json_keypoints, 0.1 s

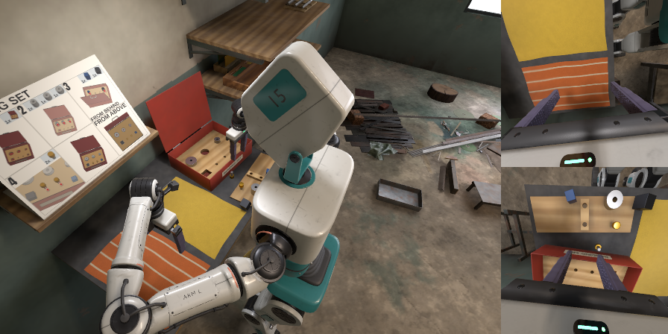R 424 -285 129, 5 -1 -100, 13 99 0, 62. L 390 249 212, 0 0 -100, -100 0 0, 128. Base. Camera -41 510 1039, 30 -60 -74, -88 -47 3
{"right": {"points": [417.6, -283.6, 248.6, 418.8, -325.3, 128.8, 429.6, -243.9, 128.7]}, "left": {"points": [390.5, 249.1, 332.0, 316.4, 249.4, 212.1, 464.4, 249.4, 211.9]}, "base": [0.0, 0.0, 0.000]}

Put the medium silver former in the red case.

{"right": {"points": [379.4, -259.7, 242.7, 376.4, -301.2, 122.9, 387.2, -219.7, 122.6]}, "left": {"points": [390.5, 249.1, 331.7, 316.3, 249.5, 211.8, 464.3, 249.5, 211.6]}, "base": [-0.1, 0.0, 0.000]}
